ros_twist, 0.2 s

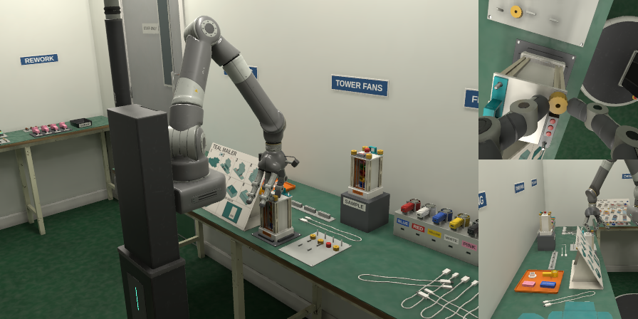R 427 -15 198, 0 0 -100, -97 -23 0, 18, tips 0 -22 176, 30 123 159, 0 19 178, -30 119 162. Base. Camera -709 -1259 881, 59 75 -31, 78 -63 -4

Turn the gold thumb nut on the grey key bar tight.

twist: {linear: {x: -0.002, y: -0.002, z: 0.001}, angular: {x: 0.01, y: 0.00, z: -2.01}}
gripper: {position: 0.002}
thumb: {thumb_x: 0.000, thumb_y: 0.023, thumb_z: -0.005}
index: {index_x: 0.000, index_y: -0.019, index_z: 0.014}
middle: {middle_x: 0.000, middle_y: -0.026, middle_z: -0.011}
ring: {ring_x: 0.000, ring_y: -0.037, ring_z: 0.029}
cmd_vel: {linear: {x: 0.000, y: 0.000}, angular: {z: 0.00}}
